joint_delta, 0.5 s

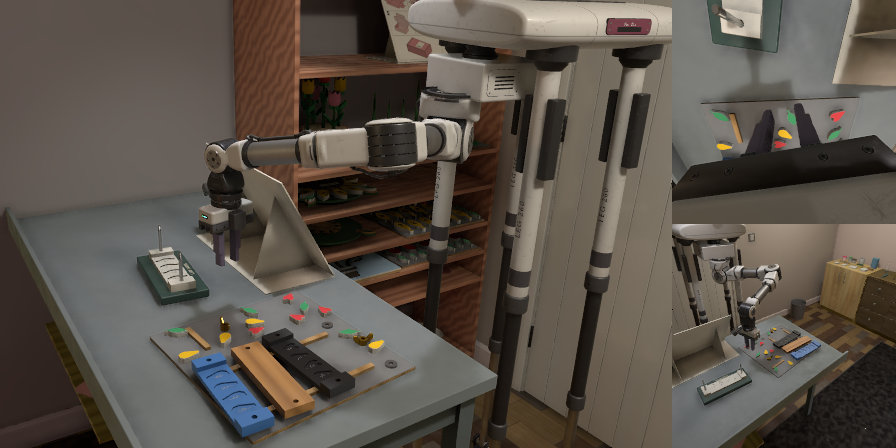R joints -41 100 100 103 -97 -77 9, 738 -78 123, 1 0 -100, -93 -36 -1, 29. Torso joints 682. Base. Camera 1135 1133 677, -45 -82 -35, -88 47 3

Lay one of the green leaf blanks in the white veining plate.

R422458566545567554452500 T499 B500500500
